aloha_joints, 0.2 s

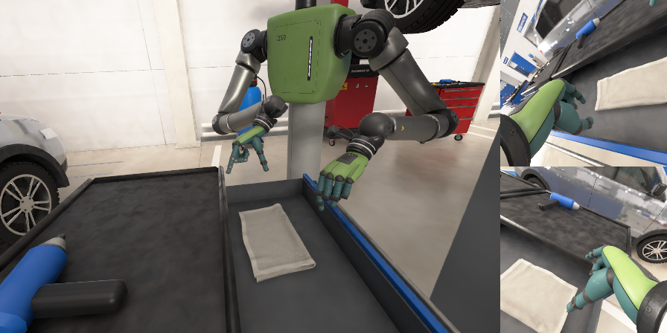R joints 29 13 -72 117 -16 -105 106, 419 35 880, 28 27 -92, 84 -53 10, 72, tips 15 -13 123, 15 106 124, 7 44 74, -10 41 66, -21 39 60. L joints -24 37 2 129 25 -50 11, 405 287 848, 22 -2 -97, -95 22 -22, 19, tips 15 -23 124, 15 -71 125, 6 -43 74, -10 -40 66, -22 -39 59. Camera 877 465 1163, -68 -62 -40, -66 75 -4
[-0.416, 0.649, 0.039, 2.254, 0.444, -0.880, 0.187, 0.20, 0.015, -0.023, 0.124, 0.015, -0.071, 0.125, 0.006, -0.043, 0.074, -0.010, -0.040, 0.066, -0.022, -0.039, 0.059, 0.500, 0.223, -1.261, 2.051, -0.282, -1.834, 1.841, 0.75, 0.015, -0.013, 0.123, 0.015, 0.106, 0.124, 0.007, 0.044, 0.074, -0.010, 0.041, 0.066, -0.021, 0.039, 0.060]

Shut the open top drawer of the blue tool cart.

[-0.623, 0.603, 0.199, 2.321, 0.485, -0.807, 0.237, 0.20, 0.015, -0.023, 0.124, 0.015, -0.071, 0.125, 0.006, -0.044, 0.074, -0.010, -0.040, 0.066, -0.022, -0.039, 0.059, 0.528, 0.332, -1.216, 2.145, -0.216, -1.797, 1.793, 0.76, 0.015, -0.013, 0.123, 0.015, 0.107, 0.124, 0.007, 0.044, 0.074, -0.010, 0.041, 0.066, -0.021, 0.039, 0.060]
